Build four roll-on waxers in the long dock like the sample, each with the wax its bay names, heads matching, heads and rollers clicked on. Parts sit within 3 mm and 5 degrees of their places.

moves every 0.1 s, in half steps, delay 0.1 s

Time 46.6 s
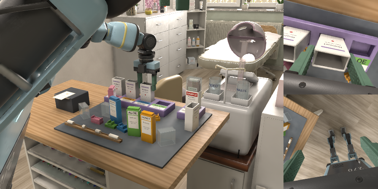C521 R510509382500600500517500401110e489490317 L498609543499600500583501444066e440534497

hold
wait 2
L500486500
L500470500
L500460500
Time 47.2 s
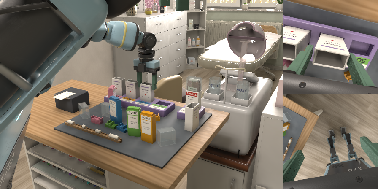C521 R510509382500600500517500401110e489490317 L498606543499600500583501444066e440533497

L500460498500498500500
L509476487500488500500
L520492472500478500506
L538498450500462500500
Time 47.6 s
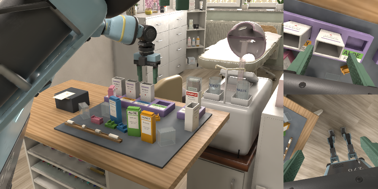C521 R510509382500600500517500401110e489490317 L500601540499600500588501452071e439529497

L550500433500448500500
L555500425500442500500
L555500423500440500500
L557500423498440500500
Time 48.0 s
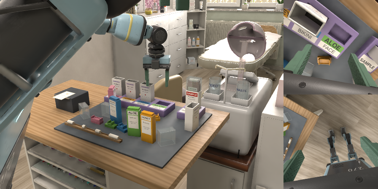C521 R510509382500600500517500401110e489490317 L512600525499600501600501492072e445525493

L557500423498440500500
L557500421500438500500
L555500423500438498500
L555500423500440498500
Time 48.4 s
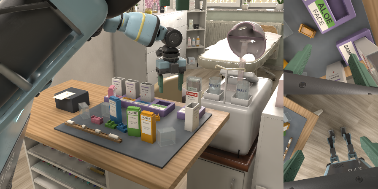C521 R510509382500600500517500401110e489490317 L525600508499600501593501538072e455522486

L555500423500440500500e545506468
L555500425500440500500e540520474
L550502433498444500500e538520474
L538506450498460498500e530512475
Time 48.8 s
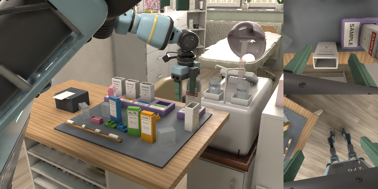C521 R510509382500600500517500401110e489490317 L537600492499600501567500574072e465524479

L523510468500474498500e520506482
L511506485500486500500
L504502496
L500502500
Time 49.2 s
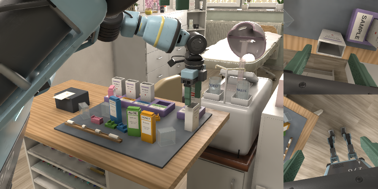C521 R510509382500600500517500401110e489490317 L540602488499600500557500582072e468525476

hold
L500506502
L500534502
L498560502502502500500
L498550502
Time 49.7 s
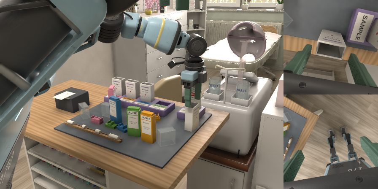C521 R510509382500600500517500401110e489490317 L540605488499600500558500582072e468527476

L500524500
hold
hold
L502500500500500500483
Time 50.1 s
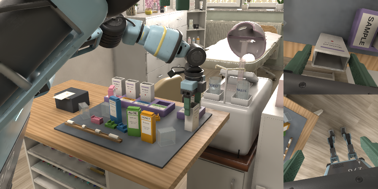C521 R510509382500600500517500401110e489490317 L540612488499600501558500581072e469530476

hold
L500500500
hold
hold
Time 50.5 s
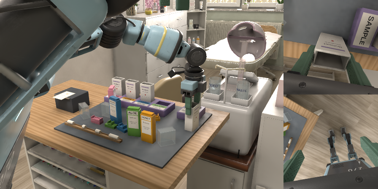C521 R510509382500600500517500401110e489490317 L540612488499600501558500581058e469531476

hold
L500486500
L498468502500502500500
L493442513500512498500
L484424526500524500500
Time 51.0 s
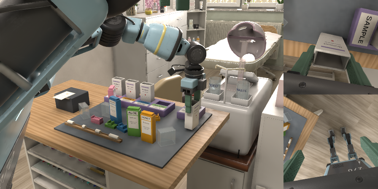C521 R510509382500600500517500401110e489490317 L540607488499600501560500580058e467527477

L478426540500540500500
L473444553500552500500
L469470559500558502500
L467488561500560502500
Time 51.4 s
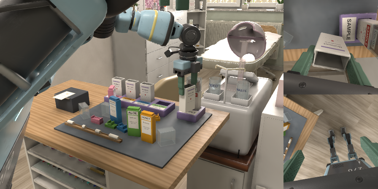C521 R510509382500600500517500401110e489490317 L535594496500600501579500561058e462523481

L467500561500560500500
L467500561500560500500
L467500561500560500500
L467500561500560500500
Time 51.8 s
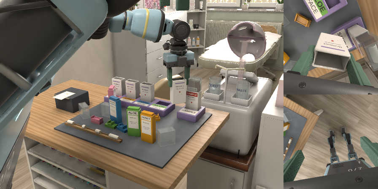C521 R510509382500600500517500401110e489490317 L527593511499600501599501514058e455526487

L467500561502560500500
L469502559502558500500
L469516557500558502500
L471532555500554502500
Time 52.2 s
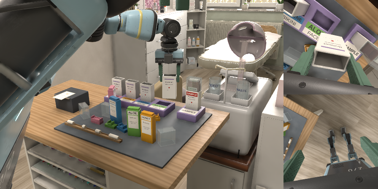C521 R510509382500600500517500401110e489490317 L521593523500600501597500475058e452528490

L480538540502540500500
L488532525502526500500
L493518513500512500500
hold
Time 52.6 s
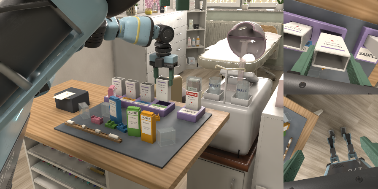C521 R510509382500600500517500401110e489490317 L515601532499600501584501445058e452534491

hold
hold
L502508498500502498500
L502516496
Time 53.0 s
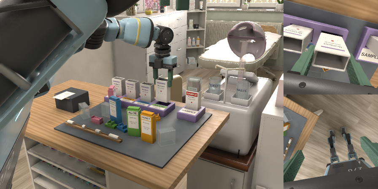C521 R510509382500600500517500401110e489490317 L515601532500600501583501445058e452534491

L500522498
L500526498498500500500
L500526500
L500524500
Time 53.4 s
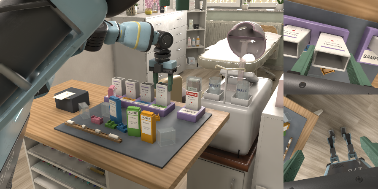C521 R510509382500600500517500401110e489490317 L515607532500600500583500444058e452536491

L500514500
L500504500
hold
hold
L500500500500500500510
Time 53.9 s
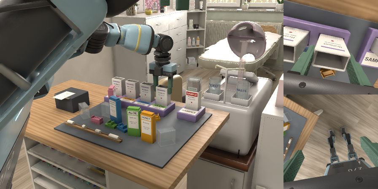C521 R510509382500600500517500401110e489490317 L515609532500600500583500444058e452538491

L500500500500500500508
hold
hold
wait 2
L500484500
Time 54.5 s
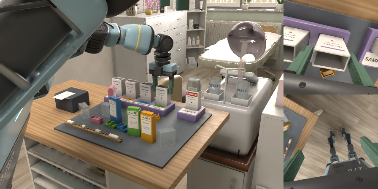C521 R510509382500600500517500401110e489490317 L516609532500600500583500444066e452538491

L500466500
L498450498
L494448497500500500497
L479466488500502500497
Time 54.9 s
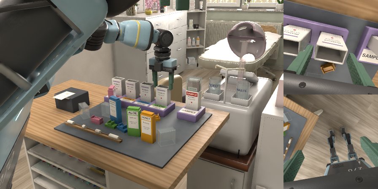C521 R510509382500600500517500401110e489490317 L515603532500600500583500444066e451535492

L458488478500506500500
L435498468500508500500
L422500459500508500500
L413500452500508502500
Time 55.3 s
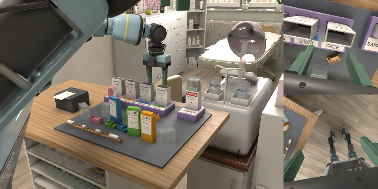C521 R510509382499600500517500401110e489490317 L507598527500600500581500441063e437529497

L407500448498510502500
L405502448498512502500
L405502448498512502500
L405500448500510502500
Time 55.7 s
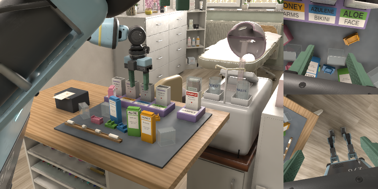C521 R510509382499600500517500401110e489490317 L487598516500600500576500435063e412536503

L407500450500510502500
L424502461498508502500e432580484
L447502473498506502500e461542488
L471500487
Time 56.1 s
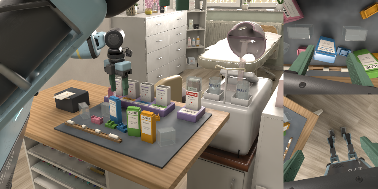C521 R510509382500600500517500401110e489490317 L468598504501600500571499429063e391558501

hold
hold
hold
L500534500
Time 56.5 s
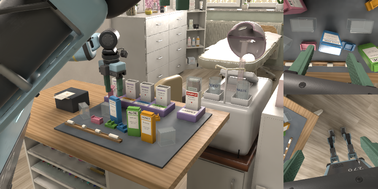C521 R510509382500600500517500401110e489490317 L465598503500600500570500429063e390558501

L498562500
L498550500
L500522502
L500506500
